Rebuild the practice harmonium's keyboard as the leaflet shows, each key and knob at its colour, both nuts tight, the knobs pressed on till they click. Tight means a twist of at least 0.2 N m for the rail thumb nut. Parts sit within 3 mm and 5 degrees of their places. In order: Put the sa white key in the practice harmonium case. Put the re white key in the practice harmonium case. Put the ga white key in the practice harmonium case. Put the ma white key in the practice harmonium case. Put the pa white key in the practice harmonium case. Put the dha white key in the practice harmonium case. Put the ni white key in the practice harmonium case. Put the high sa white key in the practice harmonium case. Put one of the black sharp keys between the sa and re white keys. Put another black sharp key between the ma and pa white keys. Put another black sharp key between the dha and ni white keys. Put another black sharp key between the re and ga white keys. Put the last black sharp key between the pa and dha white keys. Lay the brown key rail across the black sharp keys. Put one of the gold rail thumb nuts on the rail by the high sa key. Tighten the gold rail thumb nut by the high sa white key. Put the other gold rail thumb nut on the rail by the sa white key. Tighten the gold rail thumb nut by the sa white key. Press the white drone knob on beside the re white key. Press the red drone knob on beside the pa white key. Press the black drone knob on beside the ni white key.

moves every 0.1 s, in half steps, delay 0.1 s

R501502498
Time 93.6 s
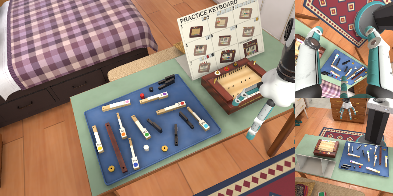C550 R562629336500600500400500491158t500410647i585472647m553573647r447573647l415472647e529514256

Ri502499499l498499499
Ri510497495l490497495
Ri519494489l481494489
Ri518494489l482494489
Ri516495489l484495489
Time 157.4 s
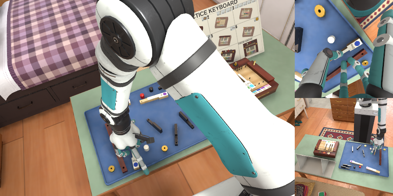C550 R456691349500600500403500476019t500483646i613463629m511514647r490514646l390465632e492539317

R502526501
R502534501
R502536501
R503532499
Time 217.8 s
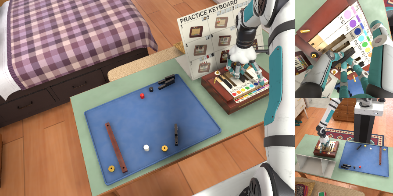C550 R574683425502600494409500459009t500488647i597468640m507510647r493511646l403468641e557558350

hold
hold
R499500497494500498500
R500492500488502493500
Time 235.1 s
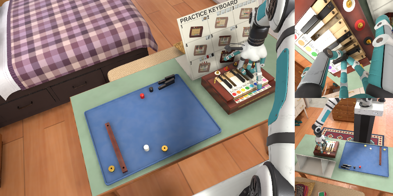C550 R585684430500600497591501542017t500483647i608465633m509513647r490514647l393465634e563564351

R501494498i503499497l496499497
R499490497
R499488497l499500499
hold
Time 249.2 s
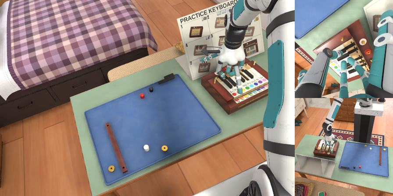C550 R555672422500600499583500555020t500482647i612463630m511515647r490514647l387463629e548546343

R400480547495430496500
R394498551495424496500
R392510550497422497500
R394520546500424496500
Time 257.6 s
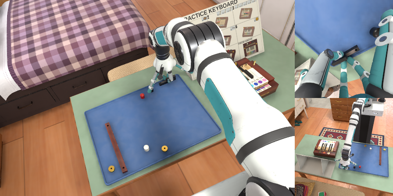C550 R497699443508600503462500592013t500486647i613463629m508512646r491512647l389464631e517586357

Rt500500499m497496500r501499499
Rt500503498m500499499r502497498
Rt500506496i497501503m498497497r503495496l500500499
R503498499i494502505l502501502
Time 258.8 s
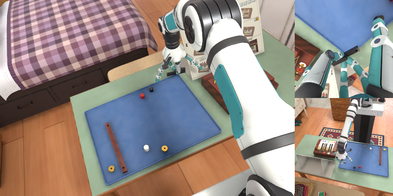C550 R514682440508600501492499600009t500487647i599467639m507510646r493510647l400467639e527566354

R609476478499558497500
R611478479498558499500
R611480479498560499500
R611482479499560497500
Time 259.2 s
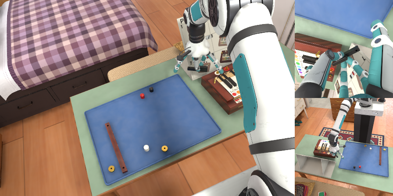C550 R539676436508600497537500593009t500487647i598468640m507510646r493510647l402468641e539559352

R611488479499560497500
R611490479499558497500
R607494480499556497500
R598498480498552499500
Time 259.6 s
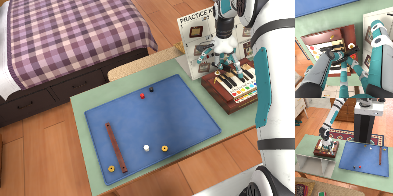C550 R563674431507599492574500567009t500487647i598468640m507510646r493510647l402468641e551558350

R579506484498542499500
R556514488499530497500
R531524493501518498500
R511526498m499497498r502495498
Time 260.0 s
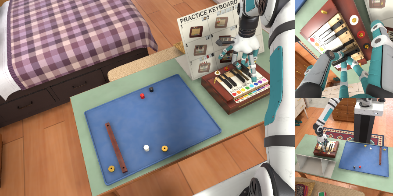C550 R579675429505599489591500542009t500487647i598468640m507510646r493510647l402468641e558560351

R503518499
R501506498
hold
hold
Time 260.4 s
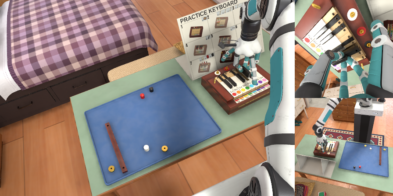C550 R579679429505599490591500541009t500487647i598468640m507510646r493510647l402468641e558562351

hold
hold
R499500497
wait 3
R498506499496498494500
R498508499491496490500
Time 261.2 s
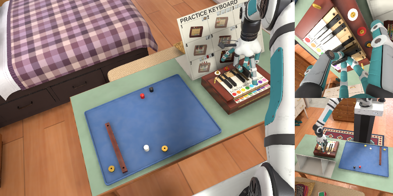C550 R579679429507599489591499542009t500487647i598468640m507510646r493510647l402468641e558562352

R496508499494498493500
R499506497
R501508498499500497500
R501512498496500499500
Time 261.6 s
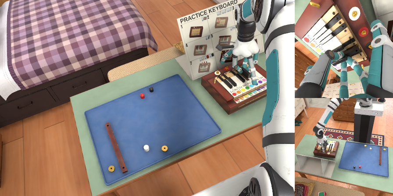C550 R579680428510598486590497543009t500487647i598468640m507510646r493510647l402468641e557565353

R498514499498500499500
R501512498
R501508496504500501500
R501506496507500503500
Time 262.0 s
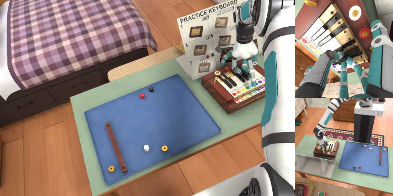C550 R579683429510598486590497543009t500487647i598468640m507510646r493510647l402468641e557566354

R500504496506500502500
hold
R501504498
hold
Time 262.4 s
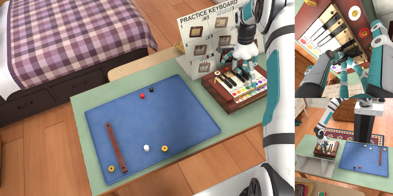C550 R579683428509599488590497543009t500487647i598468640m507510646r493510647l402468641e557565353

Rm500497500r502494497
hold
R500498500496498500500
R500494500490498498500
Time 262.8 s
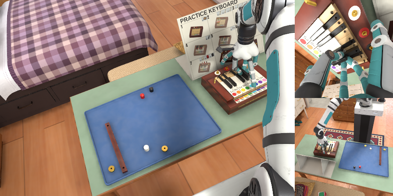C550 R579682429509599487590497543009t500487647i598468640m507510647r493510647l402468641e557566353

R500494500
hold
hold
hold
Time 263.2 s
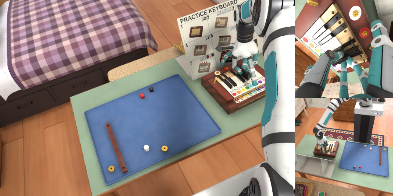C550 R579682429510598484590498544009t500487647i598468640m508510647r493510647l402468641e557567354

R501502498504500501500
R501502496507498503500
R501502496507498503500
Rm499496498
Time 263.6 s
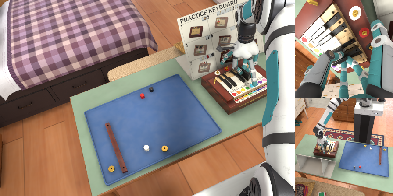C550 R579682429509599488590498544009t500487647i598468640m508510647r493510647l402468641e557565353

R499504497
R499506497
R501506498504500501500
R501504496507500503500
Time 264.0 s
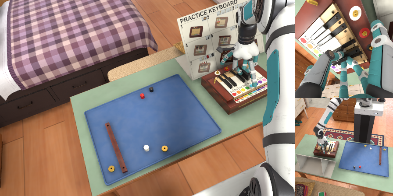C550 R579683429508599489590497544009t500487647i598468640m507510646r493509647l402468641e558564353

hold
hold
hold
R501504498t500503499m500499500r501498499
R501506498t500499500m501500500r501500500
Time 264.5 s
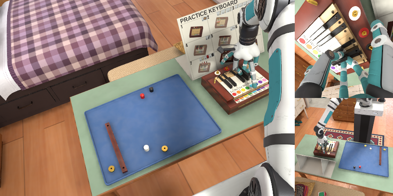C550 R579683428507599491590497544009t500487647i598468640m507510646r493509647l402468641e558563352

Rr500501500
Rt500499500m501501500r499501500
R499506497t500499500
Rt500498500m502502500r499502500
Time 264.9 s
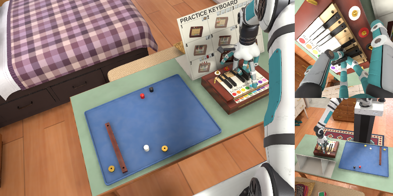C550 R579683428507599491590497544010t500486647i598468640m507510646r492510647l402468641e558563352

Rt500496500m503503500r497503500
Rt500495500m504504500r497504500
Rt500495501m504504501
Rt500494502m504504502r497504501
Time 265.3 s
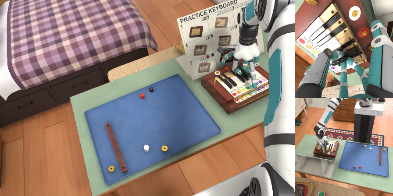C550 R579683428507599491590497544013t500485645i598468640m508512644r491511646l402468641e558563352

Rt500497502i515495489r498504501l485495488
Rt500499501i514495490m502502502r501500500l485495489
R499504497t500502499i507498495m500500501r502498499l492497494
R501500498i498501502l504501503
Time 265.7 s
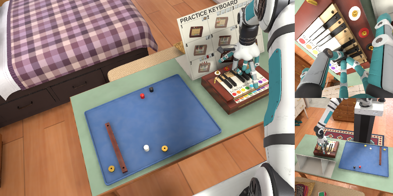C550 R579683428507599491590497544013t500486645i610464632m509512645r491512646l390464631e558563352

R501494498i495502504r502498499l506502505
R501488498i495502504l506502505
R501490498m500500499l506502504
Rt500497502i508497493m501501501r498503502l492498493
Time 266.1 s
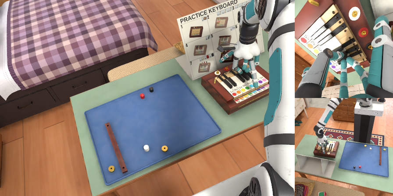C550 R579681428507599491590497544011t500486644i604466636m509512645r493510645l397466637e558562352

Rl490497492
Rl490497492
Rt500499501
R498496495503500503500
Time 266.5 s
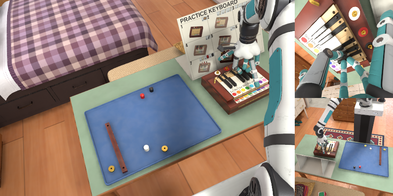C550 R579681428507599491590497544016t500484646i613463629m510513646r491513646l388464630e558562352

R494492489507500505500
R491492486510500508500
R489498483511500511500
R492504486510500508500
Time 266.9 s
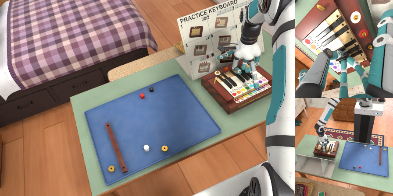C550 R577680426502600497590500544017t500483646i613463629m510513646r491513647l388463629e559556348

R497510492
R500512496502500501500
R499514497
R501510498
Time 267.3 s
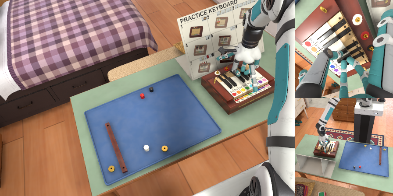C550 R577682425500600500590500544016t500483646i613463629m510513646r491513647l388463629e559556348

R501506498
hold
Rm500501501r499502501
hold
R499492497t500496500m502505501r497506501
R499472497t500493500m505508501r495509501
